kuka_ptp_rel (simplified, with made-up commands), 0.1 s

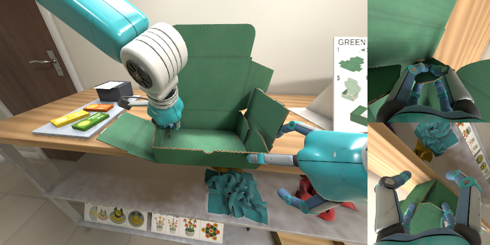R joints 61 44 -89 143 16 -94 16, 350 -126 59, 65 15 -74, -14 99 8, 90, tips 0 -52 123, 51 0 123, 0 52 124, -52 0 124. L joints 92 35 -106 114 51 -75 -10, 456 127 45, 53 14 -84, 40 83 39, 1, tips 0 7 123, 7 0 122, 0 -8 123, -7 0 122. Torso joints 483. Base. Head 12 32. Camera 163 19 239, 83 18 -53, 21 -98 0

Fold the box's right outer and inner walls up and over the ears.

R: PTP_REL {A1 0.91, A2 0.53, A3 0.43, A4 -0.56, A5 2.04, A6 1.29, A7 -1.40}
R: GRIP(92.1)
L: PTP_REL {A1 -0.06, A2 -0.02, A3 -0.04, A4 -0.06, A5 -0.07, A6 0.05, A7 0.00}
L: GRIP(0.2)
